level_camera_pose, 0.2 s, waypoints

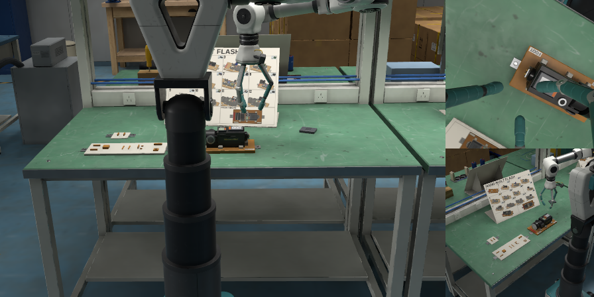R 78 466 1604, 1 100 0, -100 1 6, 53, tips 0 -33 199, 29 17 199, -29 17 199. Base. Camera 1398, -1 35 94, 100 2 0
R519617651501600500400501506053t500500500i500500500m500500500 B500500500

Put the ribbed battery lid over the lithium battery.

R537617661501600500401501517054
